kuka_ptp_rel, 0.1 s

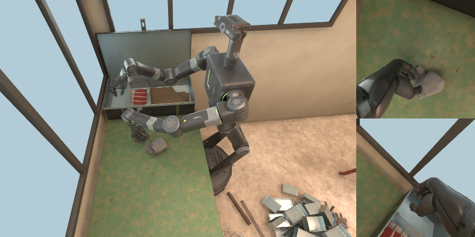R joints 51 16 -17 82 23 -85 8, 630 -211 1064, 7 1 -100, 99 14 7, 17, tips 15 31 124, 21 63 125, 4 63 125, -13 63 122, -27 65 110. L joints 68 -2 -79 37 69 -92 6, 480 49 885, -64 42 -64, -54 35 77, 24, tips 15 -27 124, 21 -67 125, 4 -67 125, -13 -67 121, -28 -69 109. Torso joints 393. Base. Camera 392 777 1933, -10 -63 -77, -99 16 0

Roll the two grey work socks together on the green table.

R: PTP_REL {A1 0.01, A2 -0.04, A3 -0.05, A4 0.08, A5 -0.06, A6 -0.06, A7 0.07}
R: GRIP(17.3)
L: PTP_REL {A1 -0.72, A2 4.44, A3 0.46, A4 9.00, A5 -0.71, A6 0.99, A7 3.76}
L: GRIP(38.3)
L: SET_thumb({thumb_x 0.0, thumb_y 5.6, thumb_z 0.0})
L: SET_index({index_x 0.0, index_y -5.5, index_z 0.0})
L: SET_middle({middle_x 0.0, middle_y -6.0, middle_z 0.0})
L: SET_ring({ring_x 0.0, ring_y -6.0, ring_z 0.0})
L: SET_little({little_x 0.0, little_y -5.9, little_z 0.0})
